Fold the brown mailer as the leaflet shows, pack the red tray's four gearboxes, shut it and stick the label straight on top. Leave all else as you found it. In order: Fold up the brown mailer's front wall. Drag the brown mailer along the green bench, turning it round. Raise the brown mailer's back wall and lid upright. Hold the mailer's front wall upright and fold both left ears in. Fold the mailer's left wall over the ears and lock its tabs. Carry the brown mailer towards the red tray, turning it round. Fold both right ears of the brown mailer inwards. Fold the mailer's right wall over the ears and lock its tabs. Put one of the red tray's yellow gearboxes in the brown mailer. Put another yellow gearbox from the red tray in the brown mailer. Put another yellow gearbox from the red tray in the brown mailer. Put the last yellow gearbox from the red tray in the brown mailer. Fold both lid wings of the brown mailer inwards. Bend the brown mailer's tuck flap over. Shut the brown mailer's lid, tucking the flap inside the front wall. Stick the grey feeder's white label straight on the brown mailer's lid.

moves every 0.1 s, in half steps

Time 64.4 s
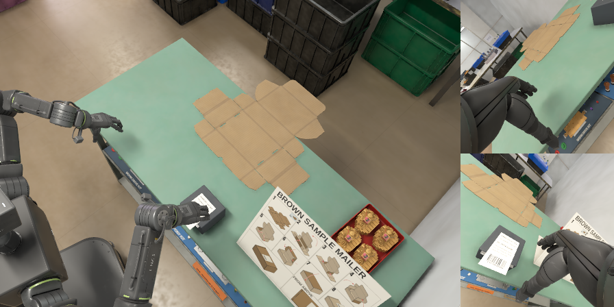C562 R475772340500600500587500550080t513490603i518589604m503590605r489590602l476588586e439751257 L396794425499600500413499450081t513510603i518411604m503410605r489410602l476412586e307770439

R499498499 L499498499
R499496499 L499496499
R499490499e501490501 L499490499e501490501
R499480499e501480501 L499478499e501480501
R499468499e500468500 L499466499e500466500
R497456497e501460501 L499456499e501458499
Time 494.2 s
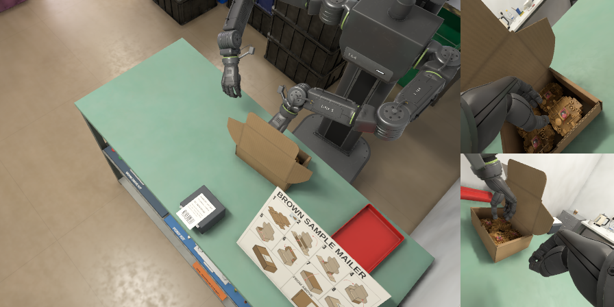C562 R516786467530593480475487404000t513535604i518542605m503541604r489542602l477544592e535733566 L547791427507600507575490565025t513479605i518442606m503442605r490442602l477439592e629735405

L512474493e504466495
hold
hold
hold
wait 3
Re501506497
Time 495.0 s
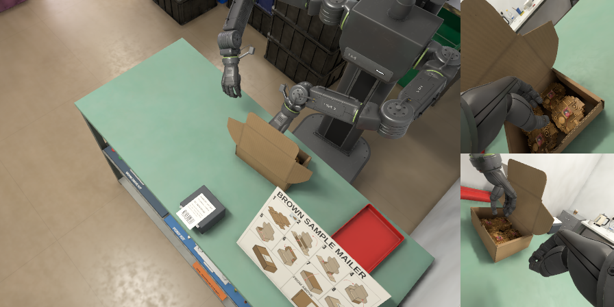C562 R516786467530593480475487404000t513535604i518542605m503541604r489542602l477544592e535733566 L548789426508599507575490565025t513479605i518442606m503442605r490442602l477439592e630731404

hold
hold
Re500502496
hold
hold
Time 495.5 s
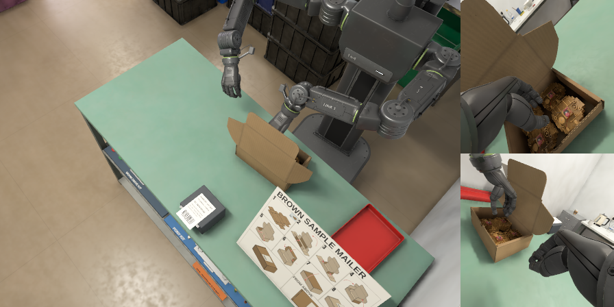C562 R516786467530593480475487404000t513535604i518542605m503541604r489542602l477544592e535734566 L548789426508599507575490565025t513479605i518442606m503442605r490442602l477439592e630731404

hold
hold
hold
hold
R504498500
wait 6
R495496496493512497500t500502499i499499500m500501501r500502500l499501501 L506500517507508512500t500504500i500496500m500496500r500496500l500496500
R490494492486526492500t500491501i500510502m500512502r499512501l498511502 L509498534516514523500t500510500i500490500m500490500r500490500l500491500
R486494488482536490500t500478501i501520502m500525502r500521501l498520502 L511496545521518532500t500513500i500487500m500487500r500487500l501490500
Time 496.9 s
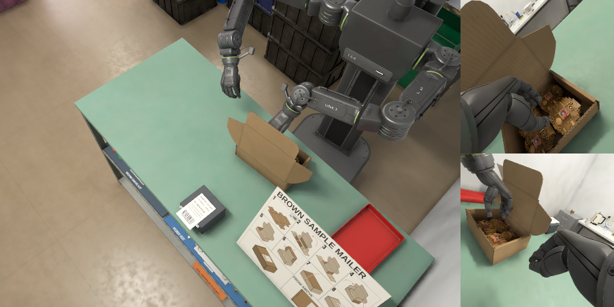C562 R515786466531592475469485406000t512533604i518545606m503544605r489545603l476547593e536734567 L548789429502599510578492562032t513483605i518438606m503438605r490438602l477435592e632732403

R487492487481540488500t500474500i500525499m500526500r500522500l502521500 L511490545525516534500
R487494487482538490500i500521499r501515499l502518498 L511486542526510536500l500495499
R488494488482536490500t500490499i499515497m501509499r500511499l502511498 L511480538527506537500
R491496489485530490500i500506498 L512476532527502537500e545532473
R491496489486526492500 L511472526525498538500
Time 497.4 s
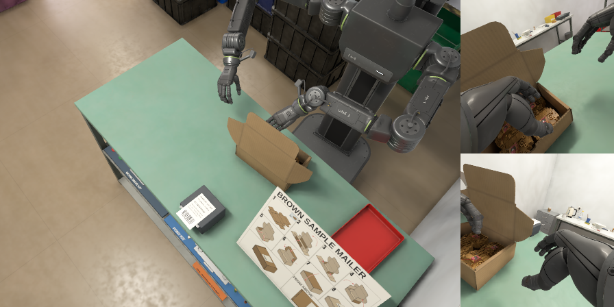C562 R512785463529585457445478420050t512508604i518571606m503571606r489569602l477572592e537734569 L549787438480594527583502556051t513492605i518429606m503428605r490428602l477426591e641739396

R492496491490524495500 L513470518525494538500
R493496492490522495500 L512466509526490536500
R496496493491520496500 L515464498526486536500
R499496494492518495500 L515464491525482534500
R499496494492516495500 L516466481522478533500
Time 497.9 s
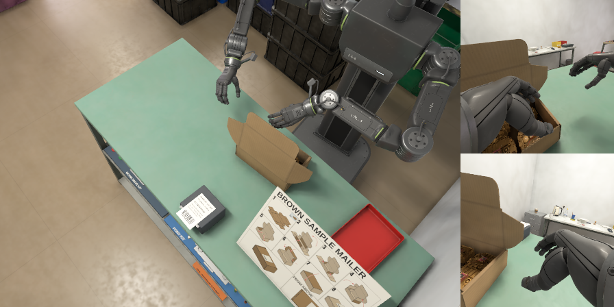C562 R509784461524580445431475432052t512507604i518571605m504572606r489572602l477573592e537734569 L550779440454579541577513562052t513493605i518429606m503428605r490428602l477426591e651749392

R496496493492516495500 L519468473522476533500e545550497
R496498493492516495500 L521470464523474531500e546548498
R496498493492516495500 L524472458522470529500
R497498495492518495500 L527474451520468525500
R496496493490520495500 L528478446519466524500
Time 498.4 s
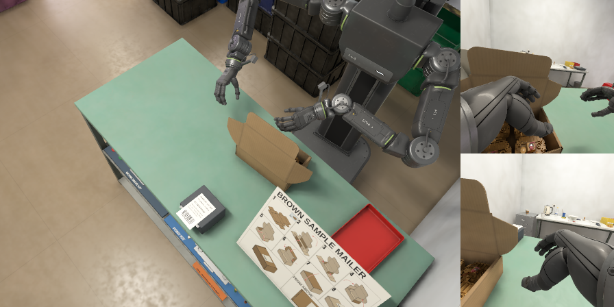C562 R508783459520576438422474443052t512507604i518572605m504572606r489572602l477573592e537734569 L554771433428557540558517580052t513493605i518429606m503428605r490428602l477426591e661760392

R493494492488522496500 L531482439518464522500
R492494491487524494500 L535486434517462520500e542536508
R492494491486526492500 L539490430516460519500e541530506
R493494488485530490500 L543494428515458517500e539526507
R491496485482534490500 L548498425513458513500e537526508
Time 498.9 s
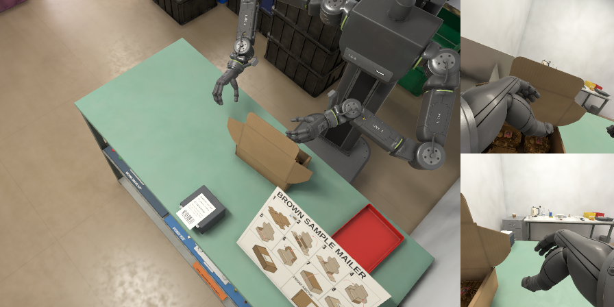C562 R506783457512569428412474461052t512507604i518572605m504572606r489572602l477573592e536735567 L560768418412541523531513594052t513493605i518429606m503428605r490428602l477426591e671768393

R488494484482538490500 L551502422512456512500e537522508
R488494484481538488500 L555506420510456508500e537526511
R488492484481540488500 L559510423510454505500e536540521
R488494484479540489500 L564512424509454504500e536554532
R490494483479540489500 L569516424508454502500e535558539
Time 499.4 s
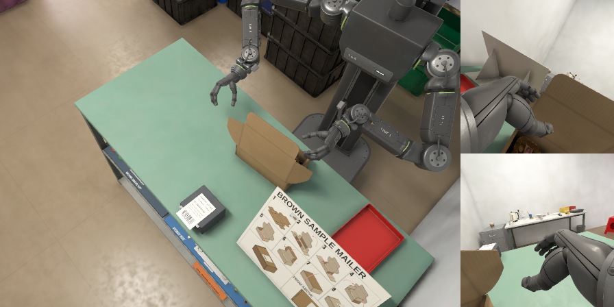C562 R502781453495557418403479491052t512507604i518572605m504572606r489572602l477573592e533738562 L572769400406535497499506600052t513493605i518429606m503428605r490428602l477426591e679775397

R490496483481540488500 L571518427507454500500e530578561
R490496483481540488500 L573520431506454499500e518610604
R489496481481540488500 L578522432504452495500e504626638
R489494481481540488500 L585526432503452493500e490614651
R489494481481540488500 L590528436504450491500e483588643
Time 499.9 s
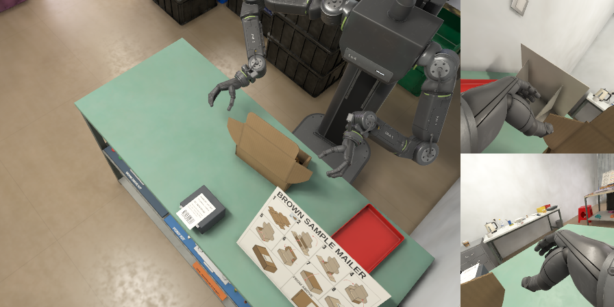C562 R499780450477547415403488520052t512507604i518572605m504572606r489572602l477573592e530743553 L586772386411536471470502595052t513493605i518428606m503428605r490428602l477426591e684796417

R488496477482540490500 L583528443503454489500e474562620
R484502449489528493500e491544426 L534526452e464532573
R479510426e497558420 L478526460499490494500e456510524
R484512438e501550439 L435524462498506497500
R491508466 L418522465499512498500
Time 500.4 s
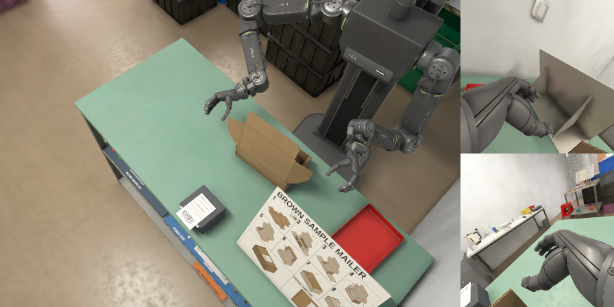C562 R494781438462542417409497541052t512507604i518572605m504572606r489572602l477573592e528752538 L592778373421541454451504587052t513493605i518428606m503428605r490428602l477426591e677803431

L417518466500512500500
L423516469500508500500
L447510478500506500500
hold
hold
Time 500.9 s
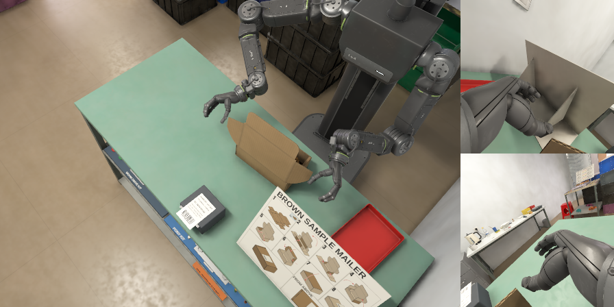C562 R493781437462541417409497541052t512507604i518572605m504572606r489572602l477573592e528753537 L578782367419541459456504590052t513493605i518428606m503428605r490428602l477426591e667800428

hold
L501498502
hold
hold
hold
R503498498 L501500502
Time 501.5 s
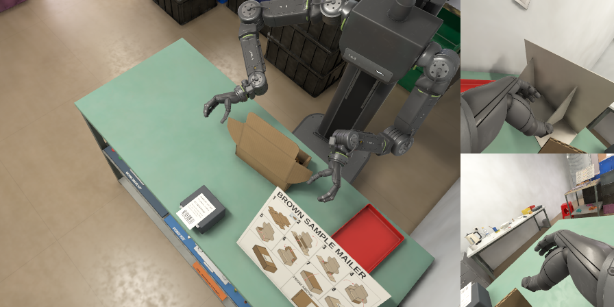C562 R493781437462541417409497541052t512507604i518572605m504572606r489572602l477573592e528753537 L578782367419541459457504590052t513493605i518428606m503428605r490428602l477426591e667800428

hold
hold
hold
R511498496498500501500 L501500513498504501500
R518498491497500502500 L500500528498508501500
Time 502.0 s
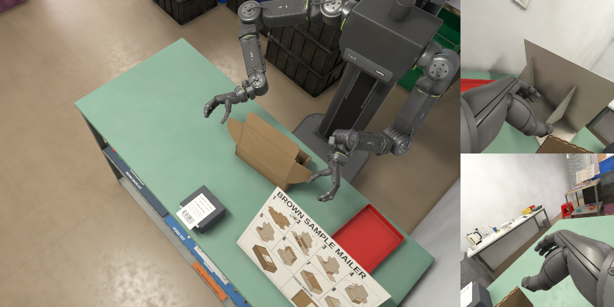C562 R494781437462541417409497541052t512507604i518572605m504572606r489572602l477573592e528753537 L577782368418541460458505590052t513493605i518428606m503428605r490428602l477426591e667800428

R524498493e505518492 L500500531497514499500
R523498500e506520499 L500500523497518499500
R522500505501496502500e506516510 L500500516497520499500
R523500507501490502500e506510517 L501500513499520498500
R524500509501482502500t500498500e507506531 L500500516499522498500
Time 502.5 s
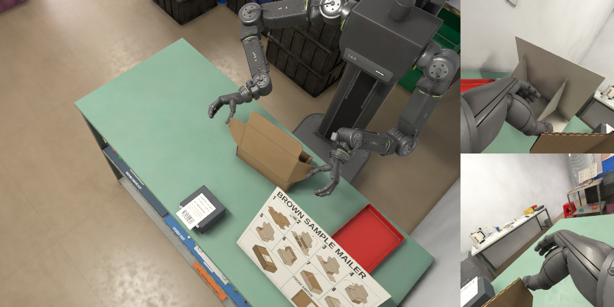C562 R498782437464540416407496538050t513509604i518572605m504572606r489572602l477573592e529756538 L576782373414541470470506595052t513493605i518428606m503428605r490428602l477426591e672801427

R526500508502474503500e508502537 L497500518499524498500
R525500503502464503500t500497500e510498543 L496500521497526499500t500501499
R528500500503458505500 L496500521497526499500
R533500497503454505500t500496500 L493500520499526498500
R539500495503454505500t500496500 L491502520498526497500e524486469
